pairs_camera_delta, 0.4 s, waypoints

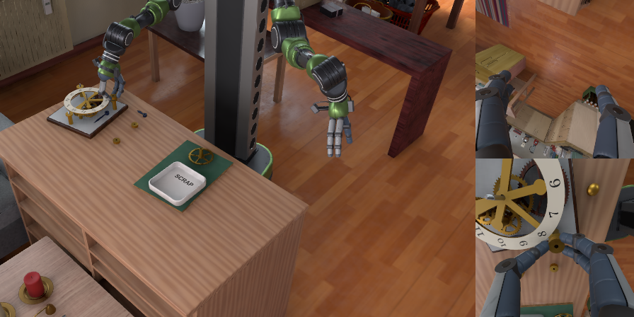R -471 -237 2012, -5 74 67, 58 -52 62, 16, tips 0 -16 144, 12 16 146, -12 18 146. L 309 -39 1585, 11 96 25, 47 -28 84, 126, tips 0 75 145, 12 -74 147, -12 -74 147. Base. Camera 2073, 4 -74 -67

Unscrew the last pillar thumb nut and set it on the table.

R: position x=+0 y=-1 z=+2 rotation rx=-0.8 ry=+16.0 rz=+13.8 grip=+4 thumb thumb_x=+0 thumb_y=-3 thumb_z=+0 index index_x=+0 index_y=+2 index_z=+0 middle middle_x=+0 middle_y=+2 middle_z=+0 | L: position x=+0 y=+0 z=+0 rotation rx=+0.0 ry=-0.1 rz=+0.1 | base forward=+0 left=+0 turn_left=+0.0
